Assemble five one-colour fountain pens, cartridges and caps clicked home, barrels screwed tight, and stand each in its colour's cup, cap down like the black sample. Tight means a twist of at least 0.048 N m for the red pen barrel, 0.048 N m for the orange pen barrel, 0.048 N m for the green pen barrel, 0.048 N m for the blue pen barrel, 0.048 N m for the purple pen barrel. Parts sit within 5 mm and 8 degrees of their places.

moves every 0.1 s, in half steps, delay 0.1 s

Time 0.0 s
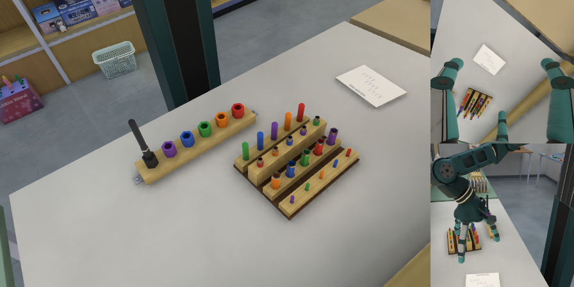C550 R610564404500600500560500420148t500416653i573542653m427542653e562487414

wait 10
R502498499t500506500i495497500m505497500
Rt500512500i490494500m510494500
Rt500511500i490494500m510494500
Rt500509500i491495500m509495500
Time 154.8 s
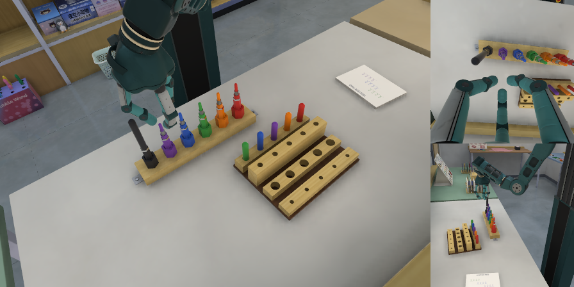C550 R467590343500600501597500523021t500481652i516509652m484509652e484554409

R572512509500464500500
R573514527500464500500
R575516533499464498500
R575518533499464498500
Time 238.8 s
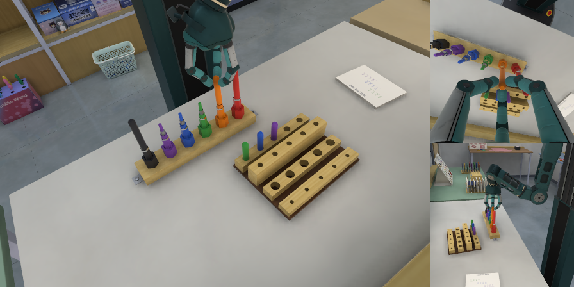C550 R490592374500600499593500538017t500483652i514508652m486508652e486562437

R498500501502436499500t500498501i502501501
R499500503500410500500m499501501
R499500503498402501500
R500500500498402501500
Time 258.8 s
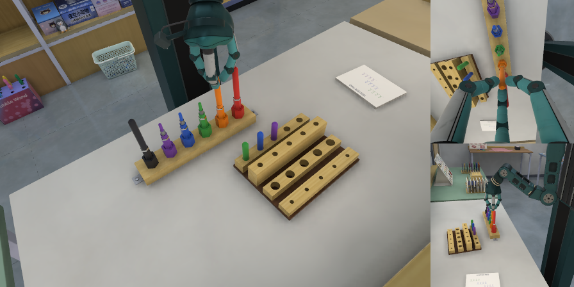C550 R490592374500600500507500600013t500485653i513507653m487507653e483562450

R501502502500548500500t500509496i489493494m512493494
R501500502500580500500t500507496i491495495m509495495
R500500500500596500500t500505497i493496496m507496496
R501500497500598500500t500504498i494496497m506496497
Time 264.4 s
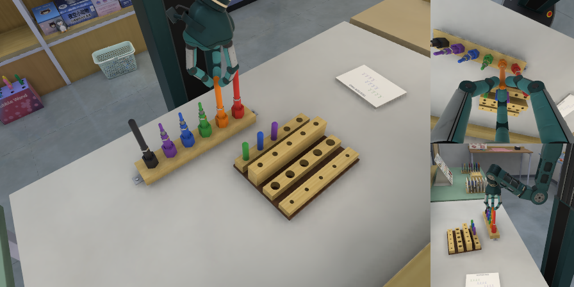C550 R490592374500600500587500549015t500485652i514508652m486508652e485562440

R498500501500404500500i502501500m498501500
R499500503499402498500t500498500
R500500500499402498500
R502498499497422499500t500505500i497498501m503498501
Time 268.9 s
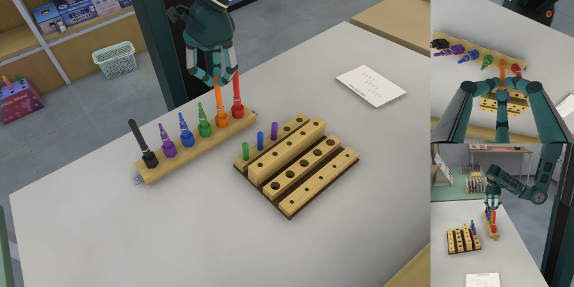C550 R490592374500600500592500538009t500488652i511506652m489507652e486562437

Rt500501500i499500500m501500500
Rt500499500i501500500m499500500
Rt500499500i501501500m499501500
Rt500498499i501501499m498501499
R500500500t500497499i502501499m498501499
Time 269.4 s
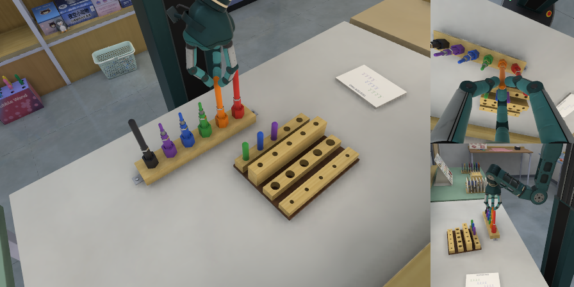C550 R490592374500600500593500538013t500485653i513507652m487508653e486562437

Rt500496499i503502499m497502499
Rt500497500i503502500m498501500
Rm498501501
hold
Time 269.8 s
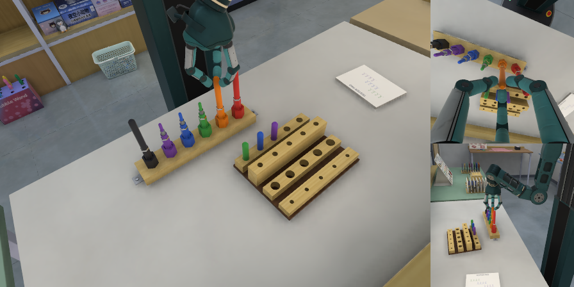C550 R490592374500600500593500538021t500481652i516509652m483510653e486562437

Ri501501501
Rt500499501
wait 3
R500500500500454500500
R500500500500416500500
R498496501500436500500
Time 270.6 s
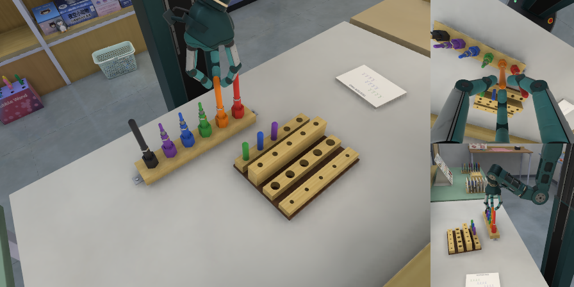C550 R490592374500600500577500563022t500480653i517510653m483510653e485562442

R498488501500474500500
R502470499
R510454494499498498500
R533466481500490500500
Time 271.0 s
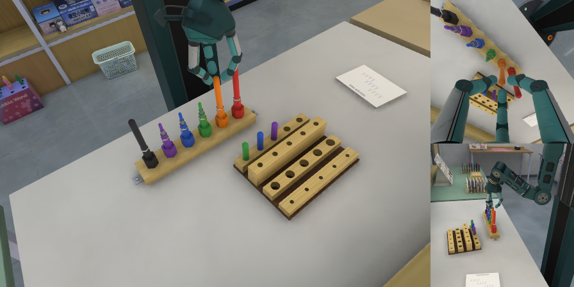C550 R490586373500600500569500572022t500480653i517510653m483510653e485562440

R556492470500482500500
R569522463500480500500
R570542462500478500500
R569552463500478500500
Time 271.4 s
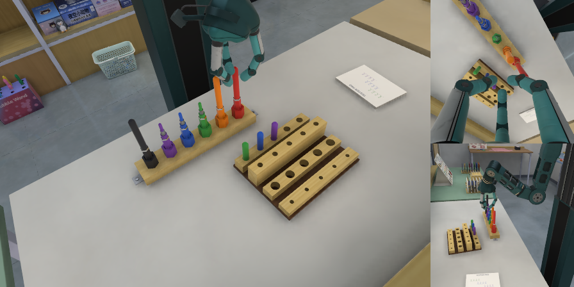C550 R504589366499600500558500581022t500480653i517510653m483510653e489561434

R567554464499478498500
R562556467499480498500
R553556472499484498500
R537552481499488498500
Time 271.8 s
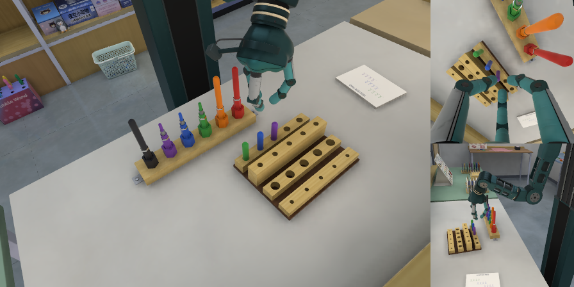C550 R517601359499600501546500589022t500480653i517510653m483510653e493560430

R523546487499492498500
R510530494
R503514498
R500506500
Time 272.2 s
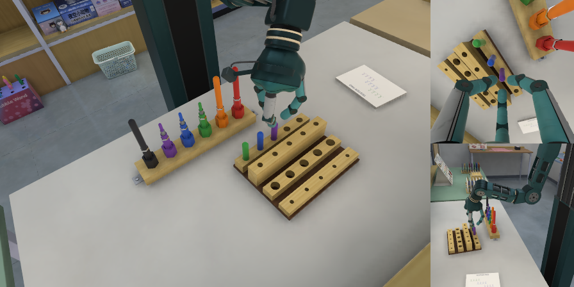C550 R520607358500600500543500591022t500480653i517510653m483510653e493560429

hold
hold
hold
R500510500
R498522501
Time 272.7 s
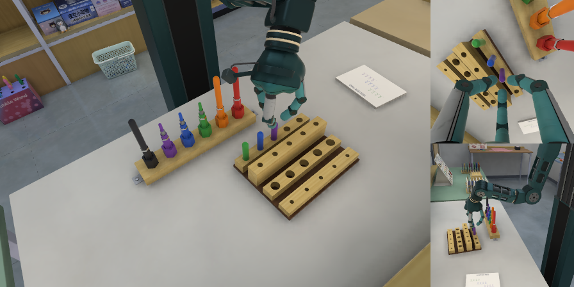C550 R520608358500600500543500590022t500480653i517510653m483510653e493560429

R498528501
R500528500t500504500i497499500m503498500
R500520500t500506500i496497500m505497500
R500512500t500506500i495497500
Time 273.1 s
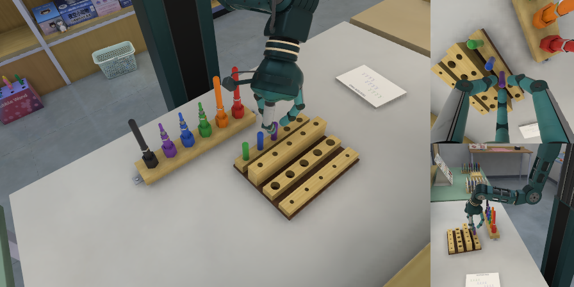C550 R520614358500600500543500590019t500483653i516509653m485509653e493560430

Rt500506500i495497500m505497500
Rt500506500i495497500m505497500
Rt500504498i495497497m505497497
Rt500508495i489494493m511493493
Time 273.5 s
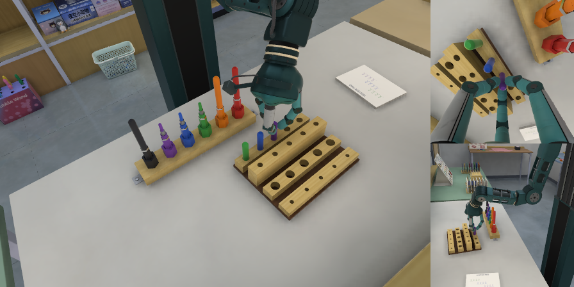C550 R520614358500600500543500590011t500488654i513507654m488507654e493560430

R500498500t500512492i483491489m517490488
R500474500t500513493
R496448500t500512493
R470438496498502501500
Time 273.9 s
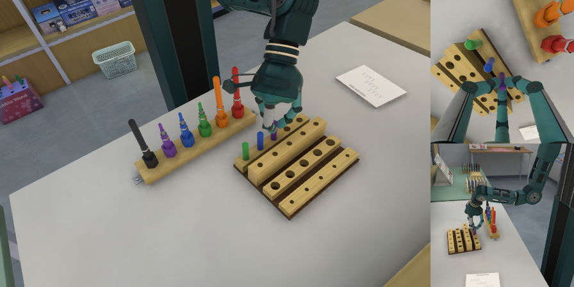C550 R520611358500600500543500590008t500488652i512507652m489506652e493560430

R440444496500504500500
R419452496500504500500
R411458494500506500500
R409462495500506500500
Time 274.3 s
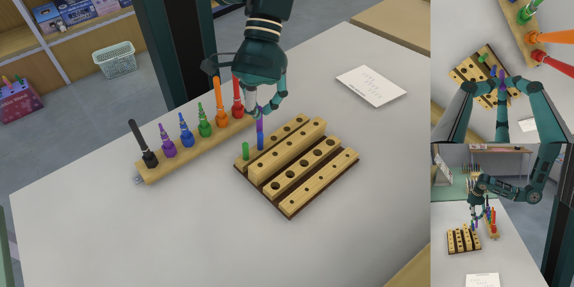C550 R506599357500600499545500589008t500488652i512507652m489506652e489561431

R408460493501506502500
R406460494501506502500
R406460494501506502500
R406462494500506500500
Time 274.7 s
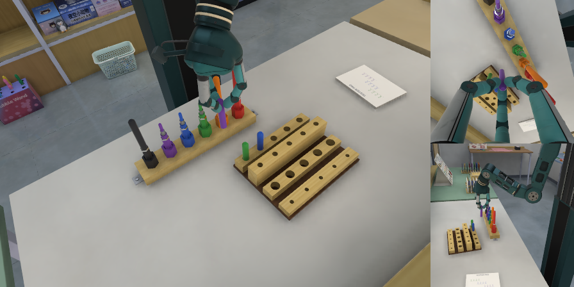C550 R487591355500600500549500587008t500488652i512507652m489506652e485561430

R408464493500506500500
R411466494499506503500
R418470494499506503500
R433482495501506502500
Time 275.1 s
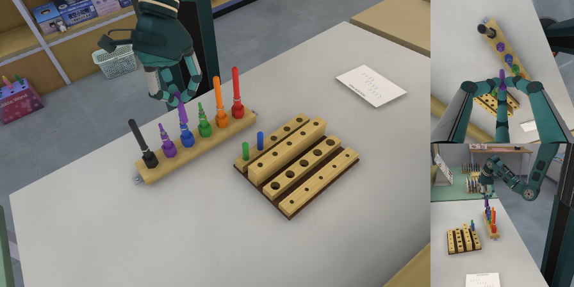C550 R467583354500600499553500585008t500488652i512507652m489506652e481560425

R450494497
R474502499
R493502500
R500502500
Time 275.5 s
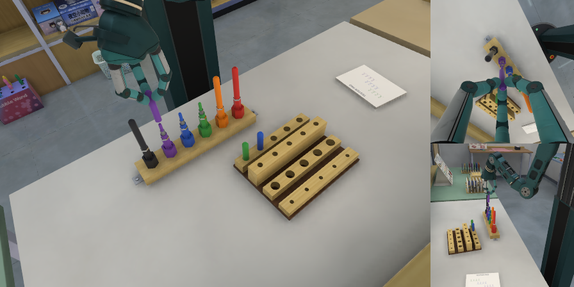C550 R458582353500600500555500584008t500488652i512507652m489506652e479559423

hold
hold
hold
hold
R501504502
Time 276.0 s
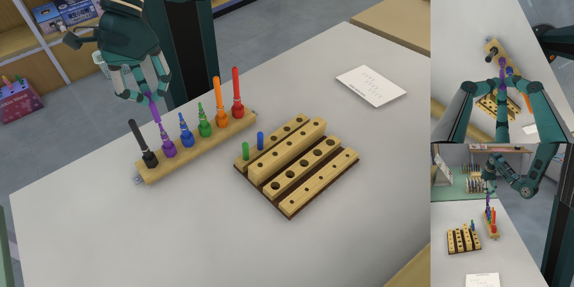C550 R458582353500600500555500584008t500488652i512507652m489506652e479559423

R501510502
R501522502
R500530500
R500526500
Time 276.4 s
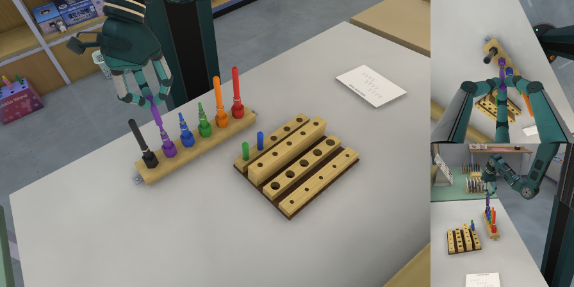C550 R458587353500600500555500584008t500488652i512507652m489506652e479560425

R500518500
R500516500
R500514500499502498500
R500512500499516498500t500511494i484491489m516492490
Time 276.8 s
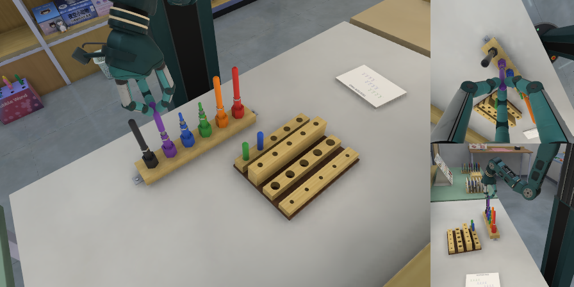C550 R458590353500600500555500583008t500488652i512507652m489506652e480560427

R500508500498530501500
R500504500499538503500
R502500499500540500500
R502500499500540500500
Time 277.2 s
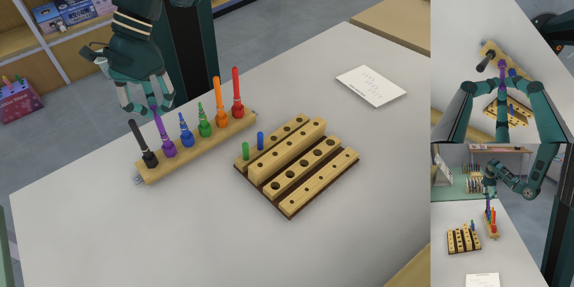C550 R458591353500600499574501567008t500488652i511506651m489506652e480560426

R500500500500536500500
R500500500502522499500
R500498500502508499500
hold
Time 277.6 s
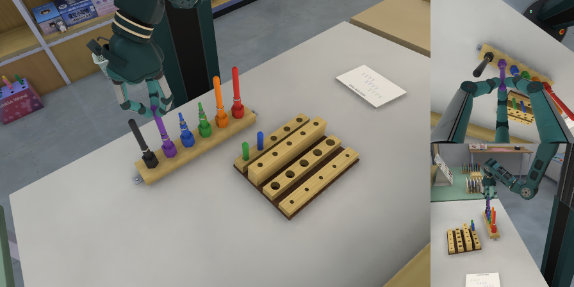C550 R458591353500600500585500553008t500488652i511506651m489506652e481559423

hold
R500502500t500513494i483490490m517491490
R500506500500502500500t500513493i482490489m518490488
R500508500500516500500
R500506500500532500500t500514493
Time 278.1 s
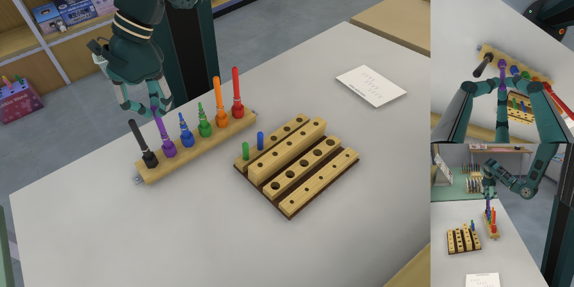C550 R458592353500600500586500551008t500488652i511507652m489506652e481559423

R500504500500550500500
R500504500501566502500
R502504499501572502500
R502502499500570500500t500510495i486492492m514492492
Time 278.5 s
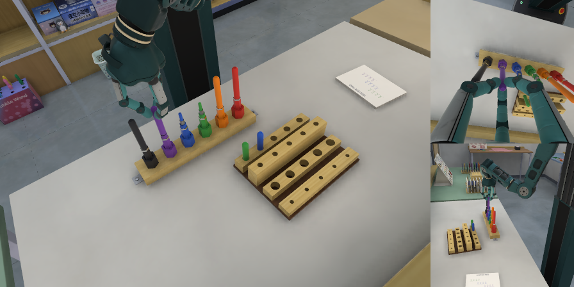C550 R458592353500600499599501514008t500488652i511507652m489506652e481557417

R500498500502548499500t500503499i495497498m505497498
R497496499502522499500t500499500i501500500m499500500
Rt500499500
R500498500500494500500t500498499i501501499m499501499
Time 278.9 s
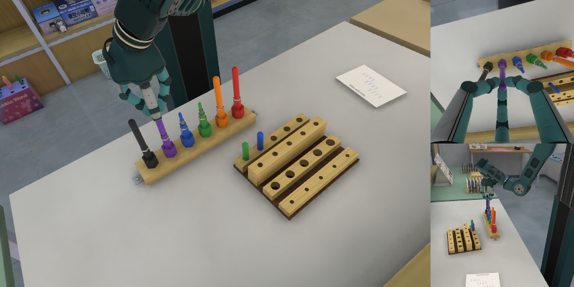C550 R458592353500600500599500485012t500487653i513507652m488507653e481556413

R503500501500454500500t500498499i502501499m499501499
R501500502500410500500t500496500i503502500m497502500
R501500502500390500500t500497500
R498498501500388500500t500497500
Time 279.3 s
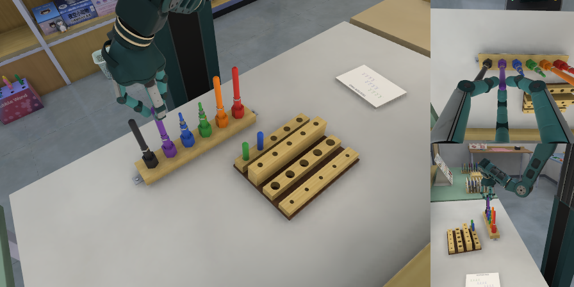C550 R458592353500600500596500528017t500483652i515509652m486508652e481559421

R498500501500386500500t500498500
R499500498497394499500t500502500i499499500m502499500
R499500498497430499500t500504500i497498500m504498500
R500498500497470499500
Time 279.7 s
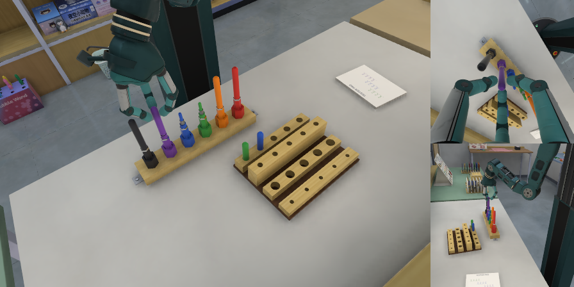C550 R458592353500600500549500587018t500483652i516509652m485509652e480560428

Rt500503501i497498501
R500500500500506500500t500503499i496498498m505497498
R500502500500546500500t500508496i489494494m512493493
R501502502500588500500t500512493i485491490m516491490
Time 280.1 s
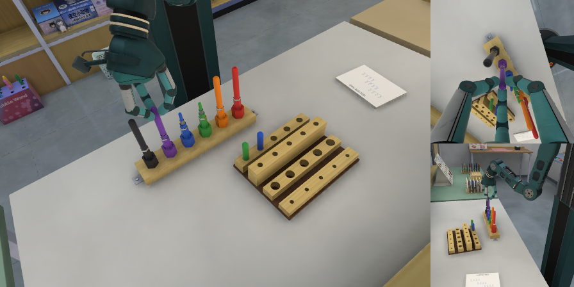C550 R458592353500600500548500588011t500486652i512507652m488507652e480560428

R502500499500610500500t500510495i488493493m513492492
R501498497500614500500i487493493m513492492
R499498498501614502500t500511494i486492491m515491490
R499498498501606502500t500508496i489494494m512493493
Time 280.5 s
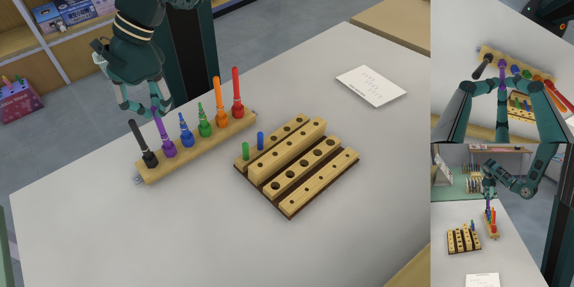C550 R458592353500600499596500528009t500487651i511507651m490506651e481558418

R500498500500570500500t500503499i496498498m504498498
R500498500502530499500t500499500i501500500m499500500
R500500500502508499500t500499500i501501500m499501500
R500500500500494500500t500498500i502501500m499501500
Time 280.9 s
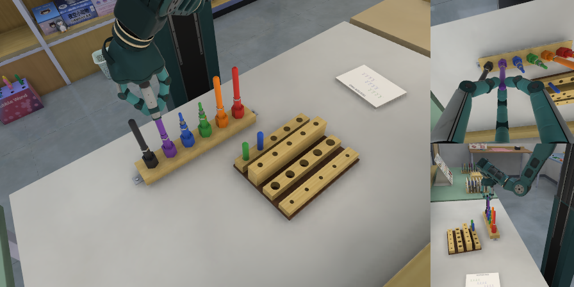C550 R458592353500600500599500485012t500486652i513507651m488507652e481556413

R501500502500454500500t500498500i502501500m498501500
R501500502500412500500
R501500502500390500500t500499500m498501500
R500500500500386500500t500498500i501501500m497501500
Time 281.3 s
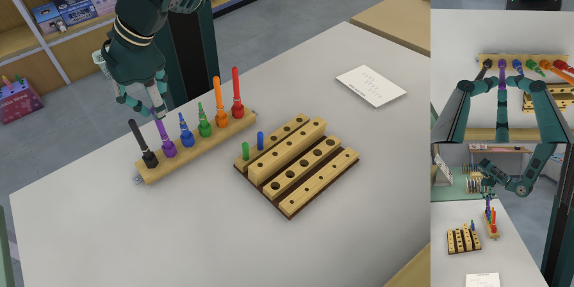C550 R458592353500600500596500527016t500484652i515508651m486508652e481559421

R498500501500386500500i501501501
R500500500497394499500t500501501i499500501m501499501
R499500498497430499500t500503501i497498501m503498501
R499500498498470501500t500504500
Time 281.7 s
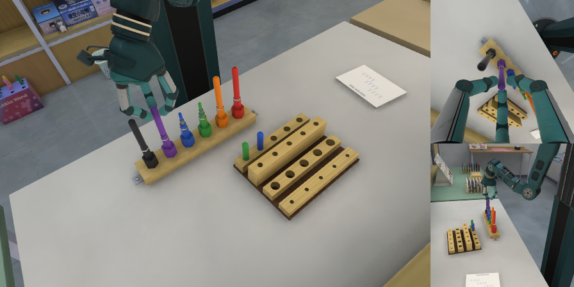C550 R458592353500600500549500587018t500483652i515509652m485509652e480560428

Rt500503499i496498498m504498498
Rt500507497i491495495m509495495
R501500502499500498500t500510495i487492492m513492492
Rt500511495i487492493
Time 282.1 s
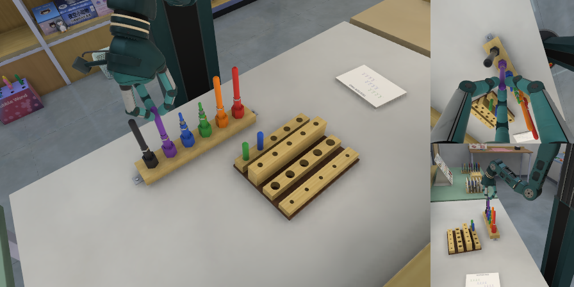C550 R458592353500600500543500590010t500487652i512507651m488507652e480561428

Rm513492493
R500500500500508500500
R500500500500546500500m512493493
R500500500502588499500t500509496i489493494m511493494
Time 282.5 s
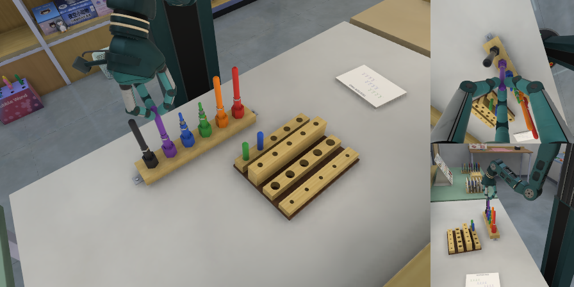C550 R458592353500600500548500588009t500487652i511506651m489506652e480560428

R502500499500610500500t500508496i490494494m510494494
R501500497501614502500t500507496i491494495m509494495
R499498498501614502500t500507497i492495496m508495496
R499498498501606502500t500505498i494496497m506496497
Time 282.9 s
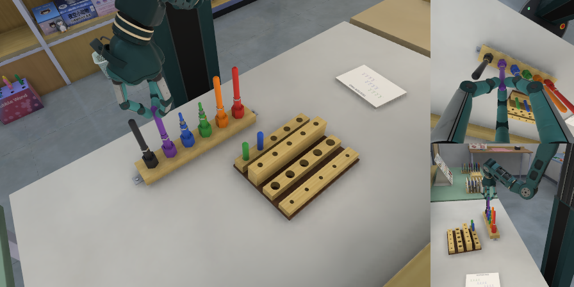C550 R458592353500600499596500528009t500487652i511506652m489506652e481558418

R500498500500570500500t500502499i498499499m502499499
R500500500502530499500t500499500i501500500m500500499
R500500500502508499500m499501500
R500500500500494500500t500498500i501501500m499501500
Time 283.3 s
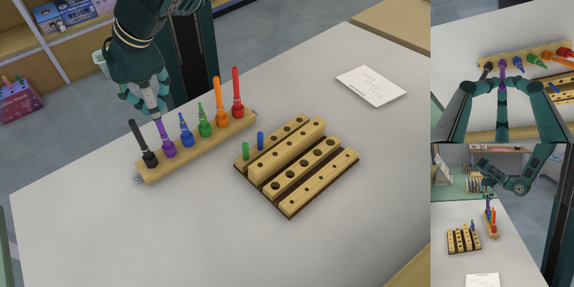C550 R458592353500600500599500485012t500486652i512507652m488507652e481556413

R501500502500454500500t500498500i502501500m498501500
R501500502500410500500t500497500i503502500m498501500
R500500500500390500500m498501500
R500500500500386500500t500498500m498501500
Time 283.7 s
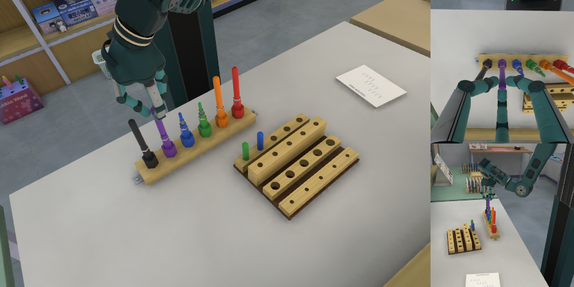C550 R458592353500600500596500528017t500483652i515508652m486508652e481559421

R500500500500386500500t500498500i501501500m498501500
R500498500497394499500t500502500i498499500m502499500
R499498498497430499500t500504500i496498500m503498500
R500500500497470499500
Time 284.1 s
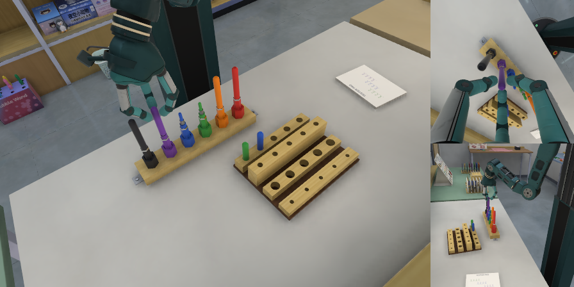C550 R458592353500600500549500587018t500483652i515509652m485509652e480560428

Rt500502499i497498499m503498499
R500500500500506500500t500507497i491495495m509495495
R498500501500546500500t500512494i485491491m515491491
R500500500500588500500t500514493i483490489m517490489
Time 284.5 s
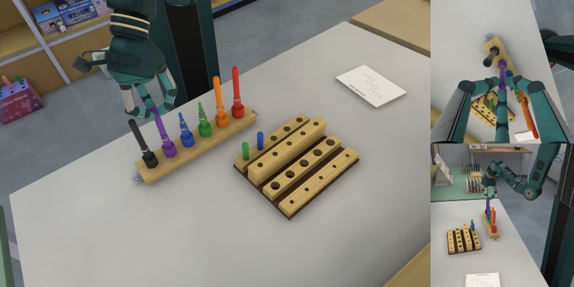C550 R458592353500600500548500588010t500486651i511507651m489507651e480560428

R502500499500610500500m516491490
R502500499500614500500i484491490
R501500497501614502500
R499498498501606502500t500509495i488493493m512493493
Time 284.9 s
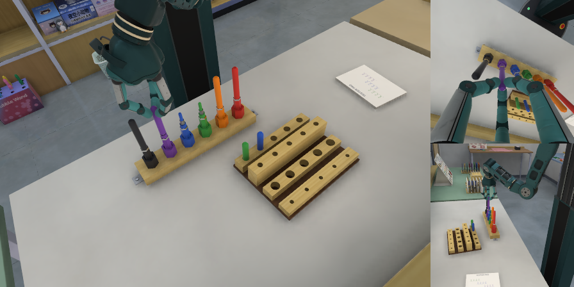C550 R458592353500600499596500528008t500487651i511506651m489506651e481558418

R500498500500570500500t500503499i496498498m504498498
R500500500502530499500t500499500i501500500m499500500
Rt500499500
R500500500500494500500t500498500i501501500m499501500
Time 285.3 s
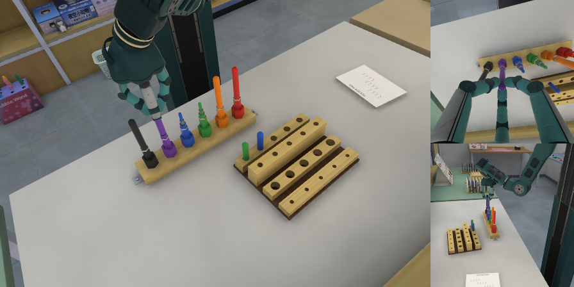C550 R458592353500600500599500485012t500486652i512507651m488507651e481556413

R500500500500454500500t500498500i501501500m498501500
R501500502500410500500
R501500502500390500500
R501500502500386500500t500498500i502501500m499501500
